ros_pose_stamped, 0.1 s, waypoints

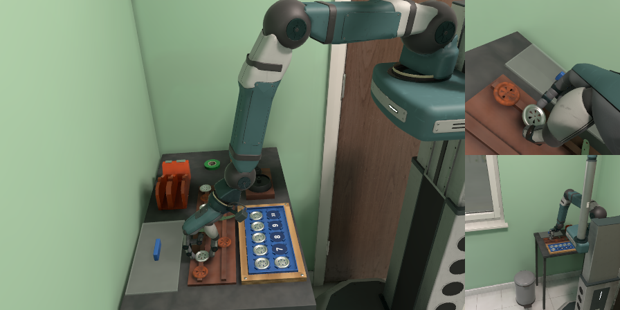R 615 157 845, 0 13 -99, 100 6 1, 21, tips 15 20 124, 15 68 126, 7 43 71. Base. Camera 510 860 1550, 1 -86 -51, -100 3 -6
pose: {position: {x: 0.6151, y: 0.1567, z: 0.8452}, orientation: {x: -0.682, y: -0.728, z: -0.050, w: 0.045}}
gripper: {position: 0.0206}
thumb: {thumb_x: 0.0153, thumb_y: 0.0202, thumb_z: 0.1243}
index: {index_x: 0.0154, index_y: 0.0683, index_z: 0.1258}
middle: {middle_x: 0.0066, middle_y: 0.0432, middle_z: 0.0715}
base: {forward: 0.0000, left: 0.0000, turn_left: 0.000}

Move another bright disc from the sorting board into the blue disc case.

pose: {position: {x: 0.6137, y: 0.1565, z: 0.8536}, orientation: {x: -0.682, y: -0.728, z: -0.050, w: 0.045}}
gripper: {position: 0.0067}
thumb: {thumb_x: 0.0159, thumb_y: 0.0266, thumb_z: 0.1235}
index: {index_x: 0.0161, index_y: 0.0624, index_z: 0.1249}
middle: {middle_x: 0.0065, middle_y: 0.0432, middle_z: 0.0691}
base: {forward: -0.0011, left: 0.0000, turn_left: 0.000}
